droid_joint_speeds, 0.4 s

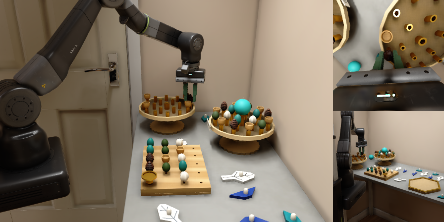R joints -17 54 59 0 66 -37, 685 125 127, 0 0 -100, -81 59 0, 24. Torso joints 469. Base. Camera 149 -915 559, 35 85 -39, 92 -39 -1

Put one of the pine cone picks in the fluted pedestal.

[0.00, 0.00, 0.00, 0.00, 0.00, 0.00, 0.70, 0.000, 0.000, 0.000, 0.000]
